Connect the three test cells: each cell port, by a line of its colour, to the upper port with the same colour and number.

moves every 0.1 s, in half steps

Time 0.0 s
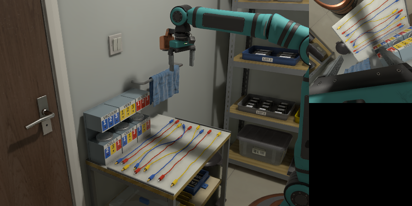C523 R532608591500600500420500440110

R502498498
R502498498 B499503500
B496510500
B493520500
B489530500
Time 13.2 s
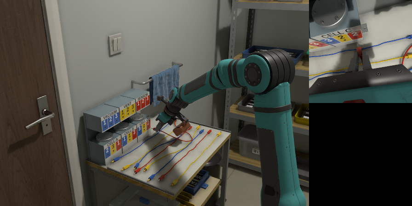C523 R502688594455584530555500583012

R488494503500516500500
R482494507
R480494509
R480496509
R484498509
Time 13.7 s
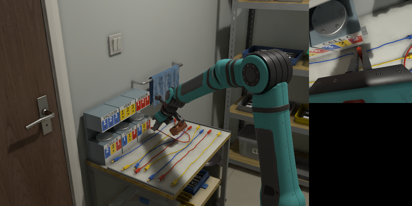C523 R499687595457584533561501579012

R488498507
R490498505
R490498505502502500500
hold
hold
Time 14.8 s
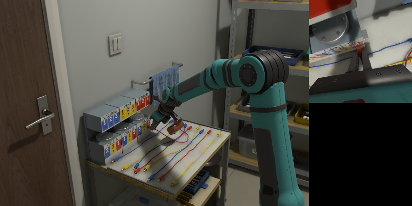C523 R496687597458585533562500578012

R477498513
hold
hold
hold
hold
R492500504
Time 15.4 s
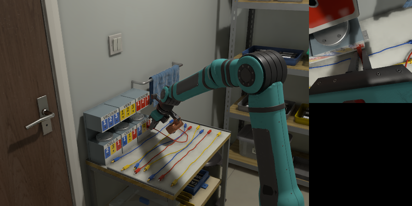C523 R495687598459586532562500579012

R498500498
R502500496
R504500494
hold
R504500494500500502500
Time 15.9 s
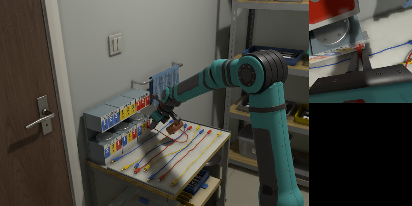C523 R495687598458584534562499579012

hold
hold
hold
R504496494498500500510
R504492492498500500508
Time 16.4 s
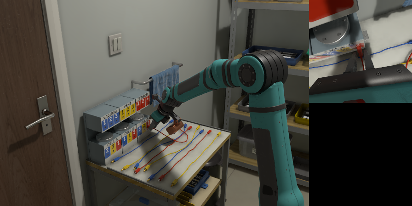C523 R496687598457584533562500579022

R506484492
R506480492500498500500
R515478489500492500500
R523478481500484500500
R534478470500474500500
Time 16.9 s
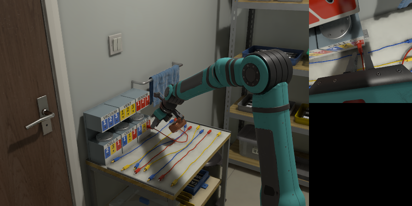C523 R498684596456584531559500581020

R540476458500466500500
R531478445500458500500
R513484437500454500500
R488492429500452498500
R468496424500450498500
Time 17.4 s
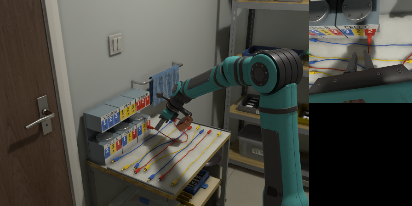C523 R502680584449584516531500595020

R456498422500450498500
R454500422500450500500
R452500421500452500500
R452500419500452500500
R452502419500452500500
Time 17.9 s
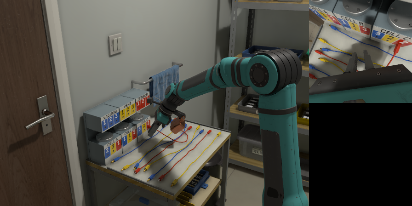C523 R493681570447585500500499600020

R454502422498450500500
R454504422498450500500
R454504422500450500500
R454504422500452500500
R454504422500452500500
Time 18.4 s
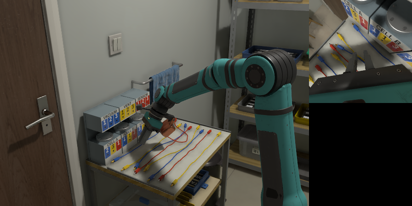C523 R482682552451585481462500593020

R456504422500452500500
R456506422500450500500
R458506424500450500500
R458508424500450500500
R458510424500452500500
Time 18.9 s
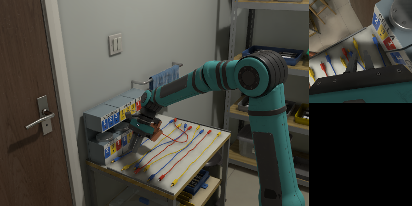C523 R474684538460585467435499576020

R460514428500454500500
R471528444500460500500
R482544465498470500500
R493544482498482500500
R498530492
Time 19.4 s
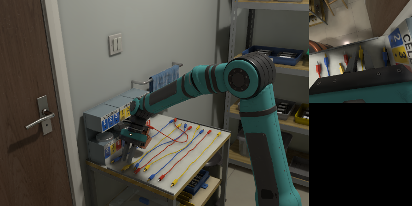C523 R468691528471585457418500557020

R502512496
R502504498
hold
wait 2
R502498500
R502502500
